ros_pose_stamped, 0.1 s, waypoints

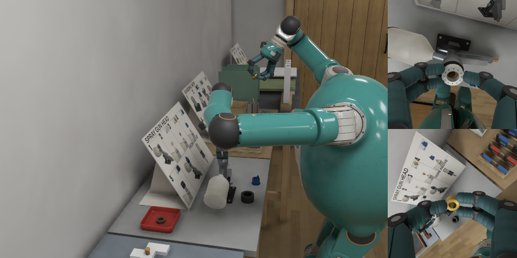R 342 -146 383, 54 16 -83, -55 -67 -49, 12, tips 0 -16 130, 12 13 131, -12 13 131. L 395 139 163, 1 0 -100, 25 -97 0, 25, tips 0 24 130, 12 -19 130, -12 -18 130. Base. Camera 51 1270 739, 34 -86 -37, -94 -35 -5
right_pose: {position: {x: 0.3423, y: -0.1463, z: 0.3832}, orientation: {x: -0.885, y: 0.359, z: -0.233, w: 0.183}}
right_gripper: {position: 0.0120}
right_thumb: {thumb_x: 0.0000, thumb_y: -0.0159, thumb_z: 0.1297}
right_index: {index_x: 0.0115, index_y: 0.0131, index_z: 0.1309}
right_middle: {middle_x: -0.0115, middle_y: 0.0135, middle_z: 0.1305}
left_pose: {position: {x: 0.3948, y: 0.1392, z: 0.1630}, orientation: {x: -0.992, y: -0.128, z: -0.004, w: 0.001}}
left_gripper: {position: 0.0250}
left_thumb: {thumb_x: 0.0000, thumb_y: 0.0236, thumb_z: 0.1297}
left_index: {index_x: 0.0115, index_y: -0.0185, index_z: 0.1299}
left_middle: {middle_x: -0.0115, middle_y: -0.0185, middle_z: 0.1299}
base: {forward: 0.0000, left: 0.0000, turn_left: 0.000}

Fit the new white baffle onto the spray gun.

right_pose: {position: {x: 0.3427, y: -0.1457, z: 0.3835}, orientation: {x: -0.888, y: 0.357, z: -0.228, w: 0.177}}
right_gripper: {position: 0.0000}
right_thumb: {thumb_x: 0.0000, thumb_y: -0.0103, thumb_z: 0.1276}
right_index: {index_x: 0.0115, index_y: 0.0063, index_z: 0.1271}
right_middle: {middle_x: -0.0115, middle_y: 0.0088, middle_z: 0.1278}
left_pose: {position: {x: 0.3953, y: 0.1397, z: 0.1601}, orientation: {x: -0.991, y: -0.135, z: -0.005, w: -0.002}}
left_gripper: {position: 0.0099}
left_thumb: {thumb_x: 0.0000, thumb_y: 0.0209, thumb_z: 0.1289}
left_index: {index_x: 0.0115, index_y: -0.0160, index_z: 0.1285}
left_middle: {middle_x: -0.0115, middle_y: -0.0158, middle_z: 0.1285}
base: {forward: -0.0003, left: -0.0001, turn_left: 0.000}
